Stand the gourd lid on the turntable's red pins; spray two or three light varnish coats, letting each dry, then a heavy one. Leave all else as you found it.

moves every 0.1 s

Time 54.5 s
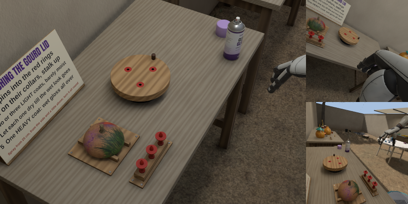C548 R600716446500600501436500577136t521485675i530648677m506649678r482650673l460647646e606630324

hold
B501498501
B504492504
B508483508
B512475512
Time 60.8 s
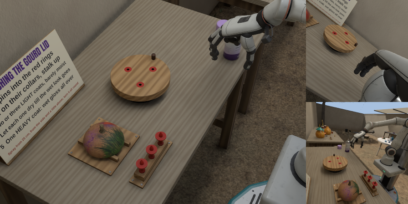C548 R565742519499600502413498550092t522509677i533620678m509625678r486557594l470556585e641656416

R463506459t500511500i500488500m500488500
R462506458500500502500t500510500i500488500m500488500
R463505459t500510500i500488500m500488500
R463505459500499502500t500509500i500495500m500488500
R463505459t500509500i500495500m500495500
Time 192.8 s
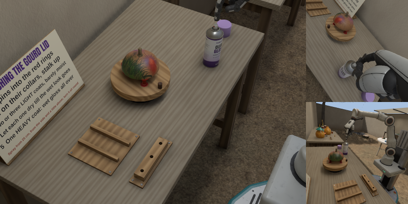C548 R579719559526597495405526518000t546611634i541656673m508557591r486553584l469553577e624658463

hold
hold
hold
hold
hold
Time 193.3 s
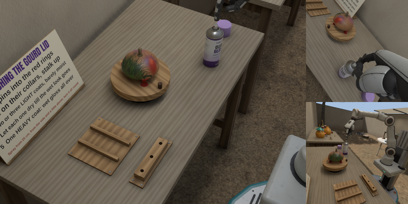C548 R579719559526597495405526518000t546611634i541656673m508557591r486553584l469553577e624658463

hold
hold
hold
hold
hold
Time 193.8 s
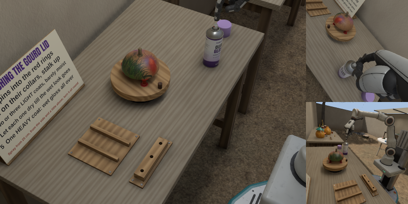C548 R579719559526597495405526518000t546611634i541656673m508557591r486553584l469553577e624658463

hold
hold
hold
hold
hold
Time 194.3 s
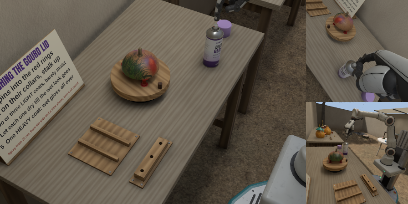C548 R579719559526597495405526518000t546611634i541656673m508557591r486553584l469553577e624658463

hold
hold
hold
hold
hold
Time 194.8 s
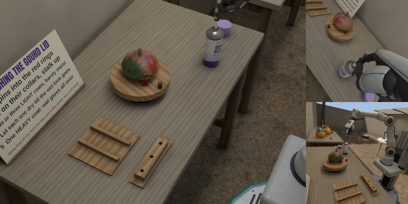C548 R579719559526597495405526518000t546611634i541656673m508557591r486553584l469553577e624658463

hold
hold
hold
hold
hold
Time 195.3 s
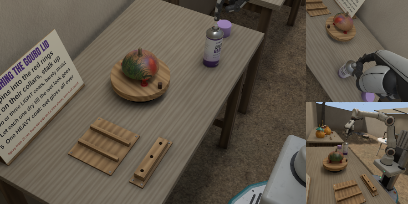C548 R579719559526597495405526518000t546611634i541656673m508557591r486553584l469553577e624658463

hold
hold
hold
hold
hold
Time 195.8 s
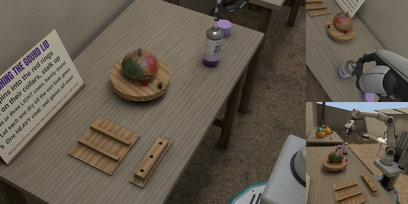C548 R579719559526597495405526518000t546611634i541656673m508557591r486553584l469553577e624658463

hold
hold
hold
hold
hold
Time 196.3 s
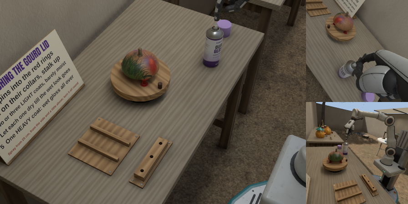C548 R579719559526597495405526518000t546611634i541656673m508557591r486553584l469553577e624658463

hold
hold
hold
hold
hold
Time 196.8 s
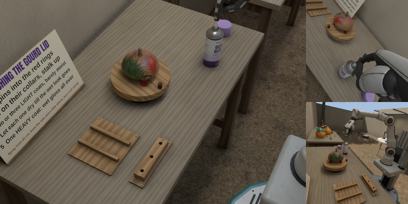C548 R579719559526597495405526518000t546611634i541656673m508557591r486553584l469553577e624658463

hold
hold
hold
hold
hold
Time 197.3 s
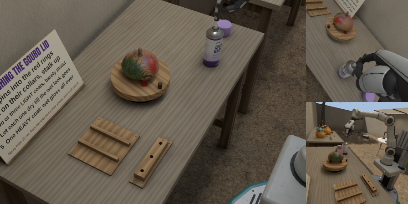C548 R579719559526597495405526518000t546611634i541656673m508557591r486553584l469553577e624658463

hold
hold
hold
hold
hold
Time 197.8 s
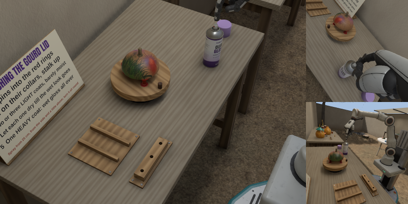C548 R579719559526597495405526518000t546611634i541656673m508557591r486553584l469553577e624658463

hold
hold
hold
hold
hold
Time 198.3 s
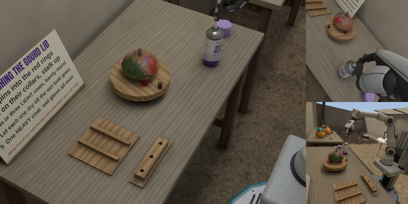C548 R579719559526597495405526518000t546611634i541656673m508557591r486553584l469553577e624658463

hold
hold
hold
hold
hold
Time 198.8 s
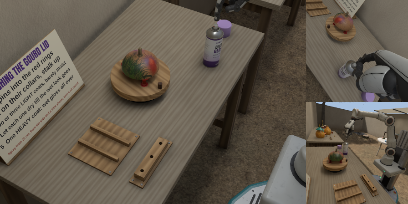C548 R579719559526597495405526518000t546611634i541656673m508557591r486553584l469553577e624658463

hold
hold
hold
hold
hold
